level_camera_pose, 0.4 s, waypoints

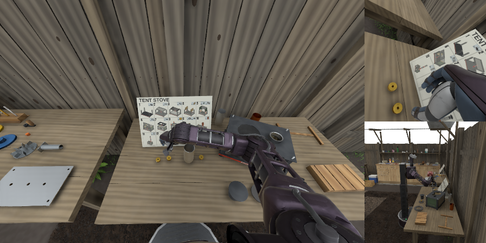R -76 520 330, 1 100 -1, -70 1 71, 37, tips 13 15 104, 17 65 105, 4 64 105, -10 66 102, -23 67 92. Base. Head -12 46. Camera 1373, 0 72 70, 100 0 0
R481630332501600499430501571037t500500500i500500500m500500500r500500500l500500500 B500500500 E500500

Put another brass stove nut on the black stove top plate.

R465651331501600500429501571038
